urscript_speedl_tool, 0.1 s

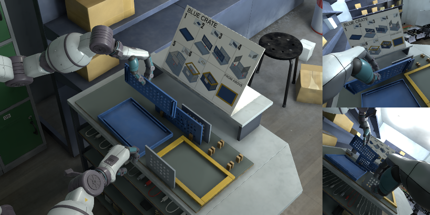R -123 1196 921, 29 86 42, 50 -50 70, 28, tips 21 34 153, 30 82 155, 6 82 155. L -68 1121 1289, 24 94 -24, -75 3 -66, 0, tips 23 -48 153, 30 -69 152, 6 -67 152. Base. Camera 1361, 0 70 71, 100 0 0

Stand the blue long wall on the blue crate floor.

speedl(in_tool([0.000, 0.000, 0.000, 0.00, 0.00, 0.00]), a=5) # right
rq_move(196) # right
set_thumb([0.000, 0.000, 0.000]) # right
set_index([0.000, 0.000, 0.000]) # right
set_middle([0.000, 0.000, 0.000]) # right
speedl(in_tool([-0.069, -0.019, 0.126, -0.03, -0.04, 0.01]), a=5) # left
rq_move(255) # left
set_thumb([0.000, 0.000, 0.000]) # left
set_index([0.000, 0.000, 0.000]) # left
set_middle([0.000, 0.000, 0.000]) # left
set_base([0.000, 0.000, 0.00])
